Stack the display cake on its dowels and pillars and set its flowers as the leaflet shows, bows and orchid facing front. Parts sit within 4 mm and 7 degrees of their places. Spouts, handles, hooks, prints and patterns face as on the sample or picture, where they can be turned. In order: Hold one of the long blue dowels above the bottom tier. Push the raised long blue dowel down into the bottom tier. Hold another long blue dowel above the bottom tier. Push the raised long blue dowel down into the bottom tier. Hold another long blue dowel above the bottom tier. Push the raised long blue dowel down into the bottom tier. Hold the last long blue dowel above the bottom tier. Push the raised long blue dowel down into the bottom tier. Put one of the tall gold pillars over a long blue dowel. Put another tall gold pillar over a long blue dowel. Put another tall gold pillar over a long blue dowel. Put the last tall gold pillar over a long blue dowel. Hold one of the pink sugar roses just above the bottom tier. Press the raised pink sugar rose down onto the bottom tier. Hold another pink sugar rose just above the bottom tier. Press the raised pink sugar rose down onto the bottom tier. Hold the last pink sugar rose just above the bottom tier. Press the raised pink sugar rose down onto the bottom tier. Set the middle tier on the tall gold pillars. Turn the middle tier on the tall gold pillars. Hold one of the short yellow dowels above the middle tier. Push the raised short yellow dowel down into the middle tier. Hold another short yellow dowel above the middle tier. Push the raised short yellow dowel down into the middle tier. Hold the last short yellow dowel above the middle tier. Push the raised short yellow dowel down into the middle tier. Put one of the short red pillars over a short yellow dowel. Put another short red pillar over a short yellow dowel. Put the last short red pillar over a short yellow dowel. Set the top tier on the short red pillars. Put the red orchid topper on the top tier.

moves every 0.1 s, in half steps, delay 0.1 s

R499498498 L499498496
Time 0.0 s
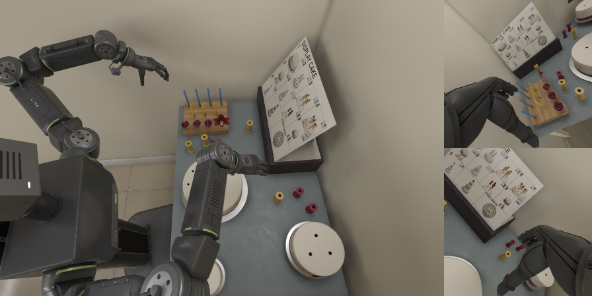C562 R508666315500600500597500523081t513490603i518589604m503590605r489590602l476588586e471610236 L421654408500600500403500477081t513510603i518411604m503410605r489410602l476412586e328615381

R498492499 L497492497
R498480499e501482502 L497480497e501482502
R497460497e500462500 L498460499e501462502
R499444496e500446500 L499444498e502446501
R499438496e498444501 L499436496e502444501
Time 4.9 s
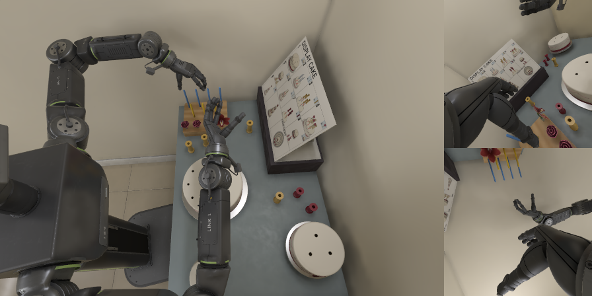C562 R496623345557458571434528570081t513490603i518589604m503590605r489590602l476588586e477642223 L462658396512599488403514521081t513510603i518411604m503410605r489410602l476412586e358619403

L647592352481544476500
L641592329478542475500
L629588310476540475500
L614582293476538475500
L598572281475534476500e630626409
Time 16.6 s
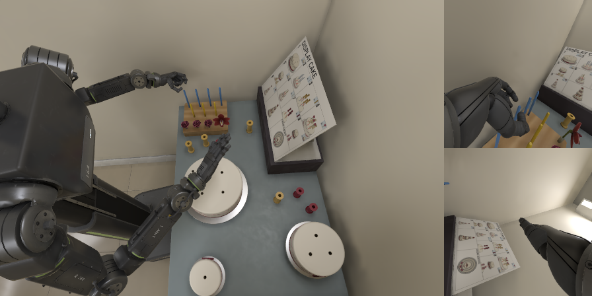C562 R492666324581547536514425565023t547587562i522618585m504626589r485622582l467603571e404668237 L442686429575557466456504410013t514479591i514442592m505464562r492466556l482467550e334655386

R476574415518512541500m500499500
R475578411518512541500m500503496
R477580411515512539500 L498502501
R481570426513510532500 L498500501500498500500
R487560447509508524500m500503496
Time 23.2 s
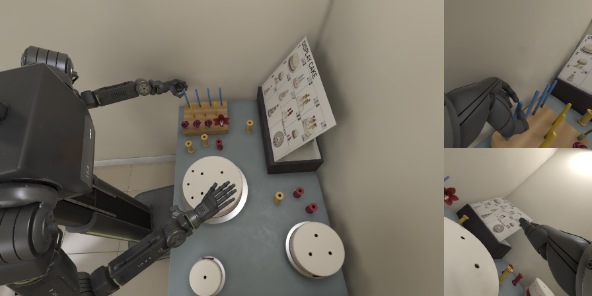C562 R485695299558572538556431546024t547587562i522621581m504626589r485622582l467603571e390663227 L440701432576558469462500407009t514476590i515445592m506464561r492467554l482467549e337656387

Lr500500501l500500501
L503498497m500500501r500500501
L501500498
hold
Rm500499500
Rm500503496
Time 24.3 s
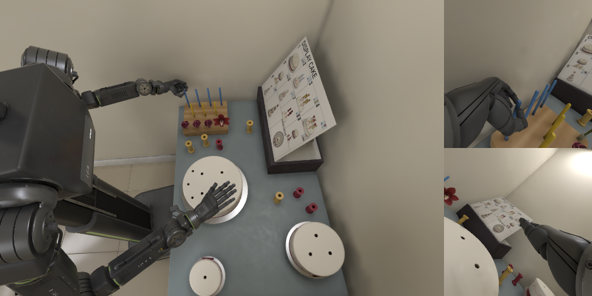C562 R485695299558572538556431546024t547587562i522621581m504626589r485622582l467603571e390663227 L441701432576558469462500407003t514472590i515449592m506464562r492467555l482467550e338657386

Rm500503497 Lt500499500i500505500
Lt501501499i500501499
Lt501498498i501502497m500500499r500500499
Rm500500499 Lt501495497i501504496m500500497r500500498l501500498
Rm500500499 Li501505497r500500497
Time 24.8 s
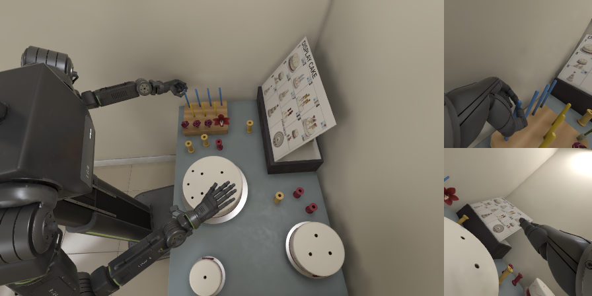C562 R485695299558572538556431546025t547587562i522621581m504628587r485622582l467603571e390663227 L441701432576558469462500407001t515472590i516453591m506464562r492467555l482467549e337657386

Rm500500499 Lt500494498i500505498m500500497
Rm500499500 Lt500497499i500503500m500500497r500500498l501500498
Rm500503496 Lt500499500i500501501r500500498
Li500502500m500500497l500500498
Lr500499499l500499499
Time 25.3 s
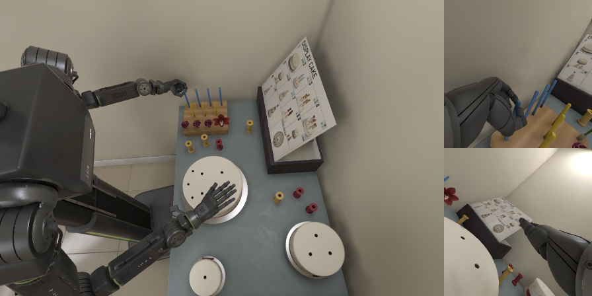C562 R485695299558572538556431546023t547587562i522621581m504624591r485622582l467603571e390663227 L441701432576558469462500407000t515471590i516454592m506464558r492467552l483467546e338657386

Lt500497499i500503498
Ll501501500
hold
Li500503499m500499501
hold
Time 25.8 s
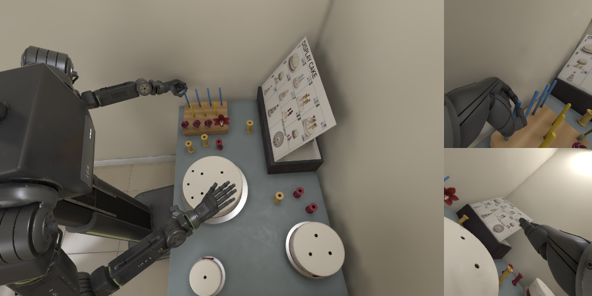C562 R485695299558572538556431546024t547587562i522621581m504626589r485622582l467603571e390663227 L441701432576558469462500407000t514471590i516454591m506464555r492466551l483468546e338657386

hold
Rm500499500
Rm500503496
hold
hold
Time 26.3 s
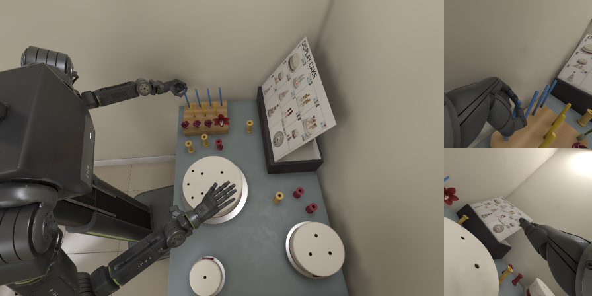C562 R485695299558572538556431546024t547587562i522621581m504625591r485622582l467603571e390663227 L441701432576558469462500407000t514471590i516454592m506463556r492466551l483468546e338657386

Rm500503496
hold
Rm500499500
Rm500503497
hold
L499496498
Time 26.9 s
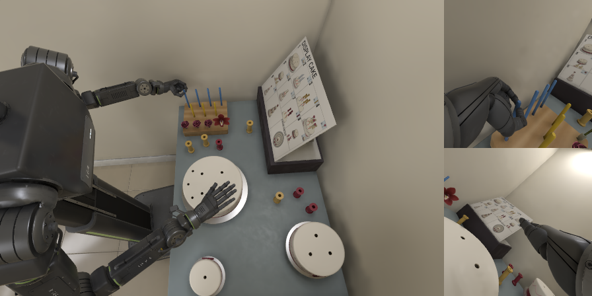C562 R485695299558572538556431546024t547587562i522621581m504626589r485622582l467603571e390663227 L441701432576558469462500407000t514471590i516454592m506463556r492466551l483468546e338657386

Rm500500499 L499478498
Rm500500499 L500458500
Rm500500499 L500442500500502500500
Rm500499500 L499434496500504500500
Rm500503496 L498420486500512500500
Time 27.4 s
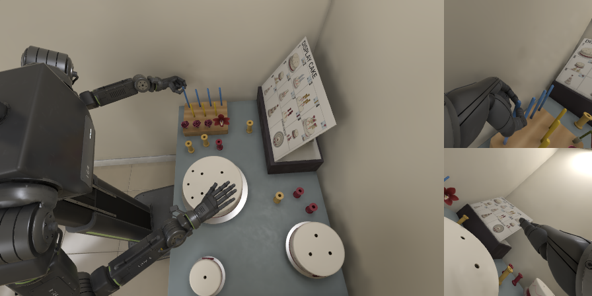C562 R485695299558572538556431546024t547587562i522621581m504625590r485622582l467603571e390663227 L441694432575558469462500408000t514471590i516454592m506463556r492466551l483468546e337657385

L500410471500520500500e474476520
L501418437500526500500e467470516
L502440406500532500500e468474505
L512464380499536498500e478480502
L526480370499540498500e491492507
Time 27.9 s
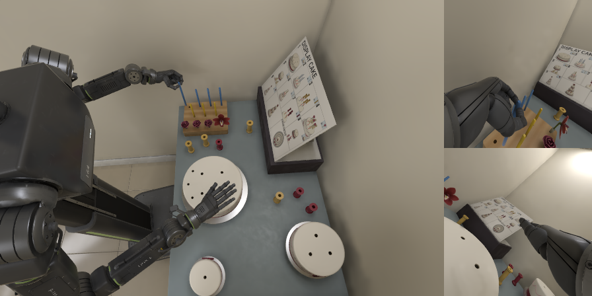C562 R485695299558572538556431546024t547587562i522621581m504626589r485622582l467603571e390663227 L441678421569558457448500415000t514471590i516454592m506463556r492466551l483468546e332653386

L540488370499542498500e511502518
L549490374500544500500
L554488377500546500500
Rm500499500 L557488380500548500500
Rm500503496 L560486381500550500500
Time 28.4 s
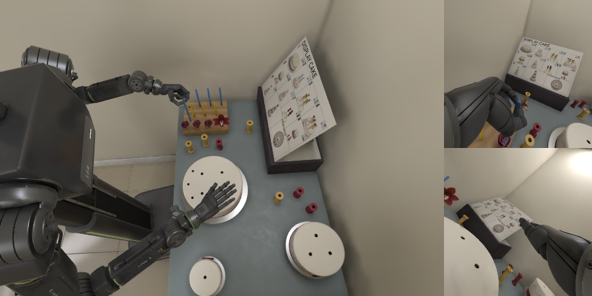C562 R485695299558572538556431546024t547587562i522621581m504626589r485622582l467603571e390663227 L450675393553558438424500435000t514471590i516454592m506463556r492466551l483468546e334653389

L562486383498550501500
L565486384498548501500
Rm500503496 L567486383500548500500
L568486381499548498500
Rm500499500 L568486381499546498500
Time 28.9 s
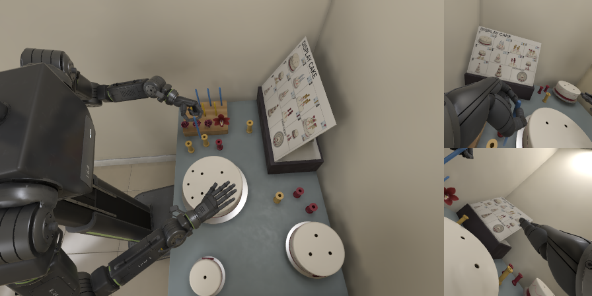C562 R485695299558572538556431546024t547587562i522621581m504626589r485622582l467603571e390663227 L463673367528558423406500466000t514471590i516454592m506463556r492466551l483468546e352659398

Rm500503497 L570488378500542500500
L570490378500540500500e631526469
L570496378500538500500
Rm500500499 L566502381500536500500
Rm500500499 L555516401500528500500
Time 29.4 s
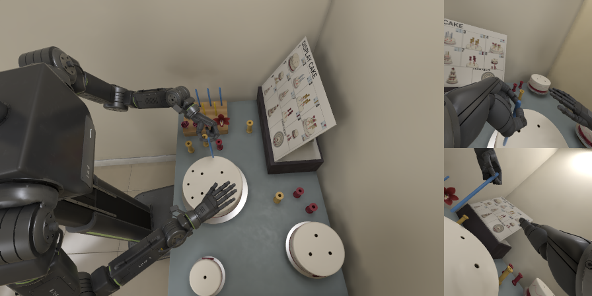C562 R485695299558572538556431546025t547587562i522621581m504628587r485622582l467603571e390663227 L477671342503558418400500495000t514471590i516454592m506463556r492466551l483468546e379664396

Rm500500499 L540524428499520498500
Rm500499500 L522522459499512498500
Rm500503496
hold
hold
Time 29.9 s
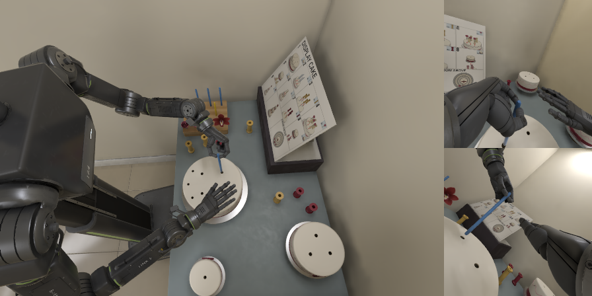C562 R485695299558572538556431546024t547587562i522621581m504625591r485622582l467603571e389663227 L484675330494557418400500508000t514471590i516454592m506463556r492466551l483468546e393665389

hold
hold
hold
L499510498
L499518498
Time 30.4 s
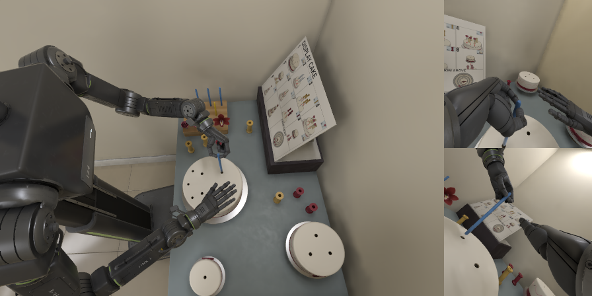C562 R485695299558572538556431546024t547587562i522621581m504626589r485622582l467603571e389663227 L484675330494557418400500508000t514471590i516454592m506463556r492466551l483468546e393665389

L499526498
Rm500499500 L499524498
Rm500503496 L499516498
hold
L498504501
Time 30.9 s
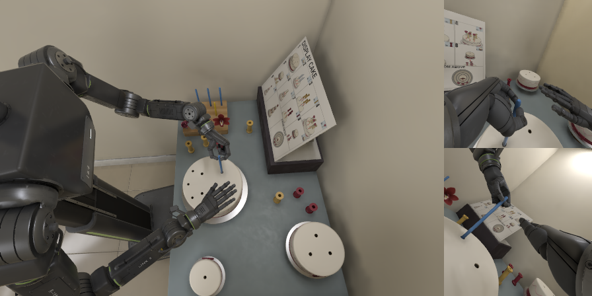C562 R485695299558572538556431546024t547587562i522621581m504625590r485622582l467603571e389663227 L485679330494557418400500508000t515471590i516454591m506463556r492466551l483468546e393666388

Rm500503496
hold
Rm500499500
Rm500503497 Ll499500500
hold
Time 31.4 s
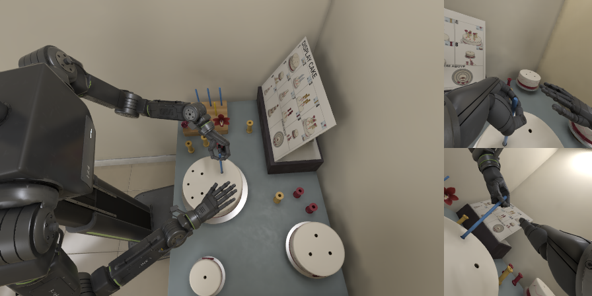C562 R485695299558572538556431546024t547587562i522621581m504625591r485622582l467603571e390663227 L485680330494557418400500508000t515469589i516457591m506463556r492466551l483468546e393666388

hold
Rm500500499
Rm500500499 Lt500502502i499494501m500500503r500500502l500499504
Rm500500499 Lt500508502i499488501
Rm500499500 Lt499511502i498487501
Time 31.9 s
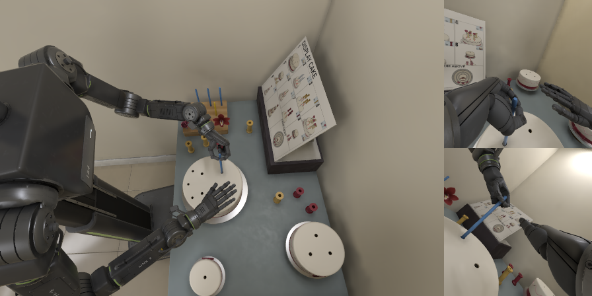C562 R485695299558572538556431546024t547587562i522621581m504626589r485622582l467603571e389663227 L485680330494557418400500508000t515469589i516455591m506463557r492466551l482468547e393666388

Rm500503496 Lt500508501m499500502r499500502
Lt500504500m499501503
Lr500500502
L498496499
L498478499r500500501
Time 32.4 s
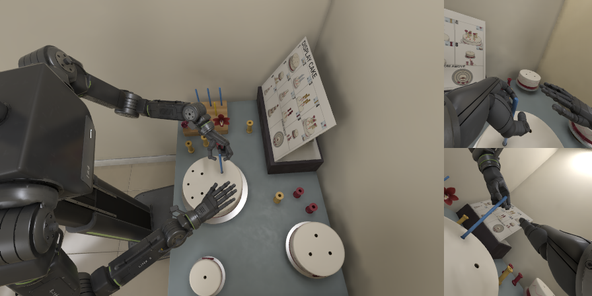C562 R485695299558572538556431546024t547587562i522621581m504626589r485622582l467603571e389663227 L485680330494557418400500508013t514479591i514442592m505464562r492466554l482467550e393666388

R499498502 L498458501
R497486511501498502500 L495438505500496500500
R497472528499496502500 L492432517500492500500
R496450553497494505500e541500490 L481446549500484500500
R497436578496492509500e562506497 L467466582500478500500
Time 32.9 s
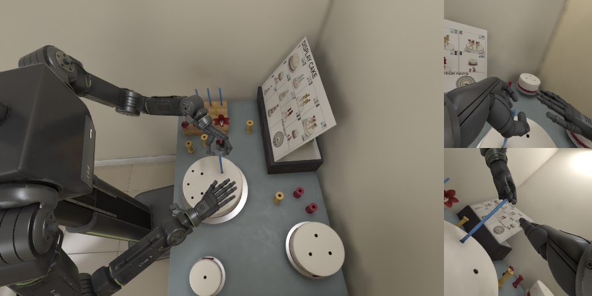C562 R485692302556573539556432547024t547587562i522621581m504626589r485622582l467603571e391663227 L484670331496558418400500505013t514479591i514442592m505464562r492466555l482467550e393665390

R501432599495490512500m500499500e584510510 L456490610500472500500
R506440610494488514500m500503496 L451508622500466500500
R513452619494486514500 L451520626500462500500
R517464620495486512500 L452526626500460500500e391486520
R518480607496488509500m500503496 L454530625500458500500
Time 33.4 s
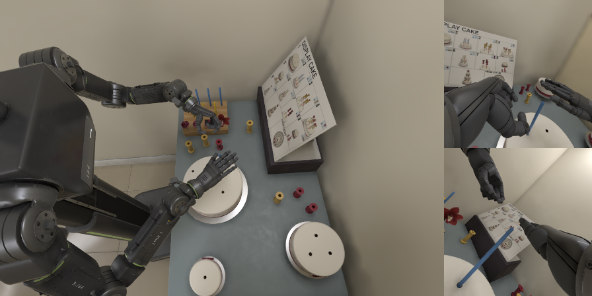C562 R486681324546580539559439554024t547587562i522621581m504626589r485622582l467603571e407666231 L476669355515558420402500481013t514479591i514442592m505464562r492466555l482467550e377663399

R516496585496490509500m500499500 L454532623500456500500
R508516552m500502497 L455534621502452499500
R503530524499496504500m500503496 L457534618502452501500
R497526505 L460534617502452501500
R498514499501498502500 L463536619501452502500
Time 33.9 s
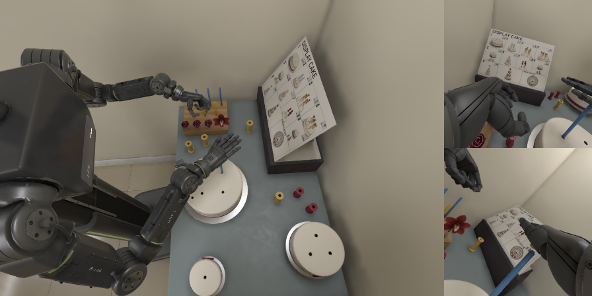C562 R488682338540583539559444558024t547587562i522621581m504626590r485622582l467603571e419668243 L467676382540558429413500450013t514479591i514442592m505464562r492466555l482467550e356660398

Rm500503496 L463538621500452500500
L464540622502454499500
L466542624502456499500
L467544626502460501500
L469544625501462502500
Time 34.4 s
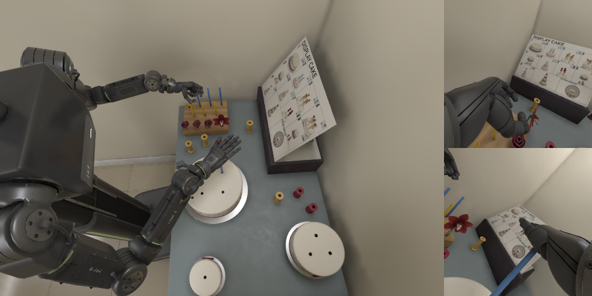C562 R488684338539583540559444559024t547587562i522621581m504626589r485622582l467603571e419667243 L460683408561558446434500425013t514479591i514442592m505464562r492466555l482467550e346659393

L470544621501466502500
L473536603500470500500
L479528581502478499500
L486518547502486499500
L494508523
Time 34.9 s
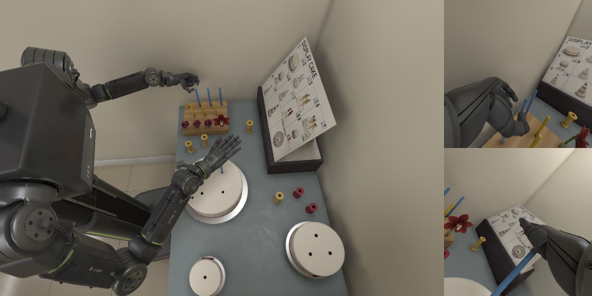C562 R488684338539583540559444559024t547587562i522621581m504626589r485622582l467603571e419667243 L455691430570558460450500413013t514479591i514442592m505464562r492466555l482467550e346658394

hold
Rm500499500
Rm500503496
hold
hold
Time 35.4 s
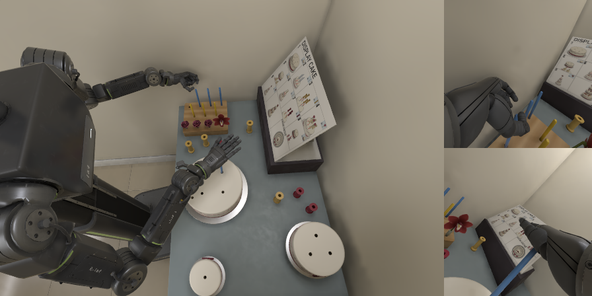C562 R488684338539583540559444559024t547587562i522621581m504625590r485622582l467603571e419667243 L455692433572559462453500412013t514479591i514442592m505464562r492466555l482467550e347658394

Rm500503496 L497498497
hold
R497498497m500499500
Rm500503497
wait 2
R498514501m500500499 L499516496
